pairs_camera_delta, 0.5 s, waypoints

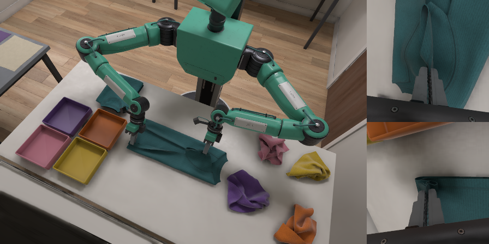R -254 99 1103, -26 83 49, 33 -40 86, 4. L 109 140 1066, -25 84 49, 32 -40 86, 4. Base. Camera 1049, 4 -50 -86

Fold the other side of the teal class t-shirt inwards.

R: position x=+1 y=+2 z=+10 rotation rx=-2.7 ry=-1.5 rz=+0.7 grip=-1 | L: position x=+3 y=+7 z=+30 rotation rx=-2.8 ry=-1.0 rz=+0.5
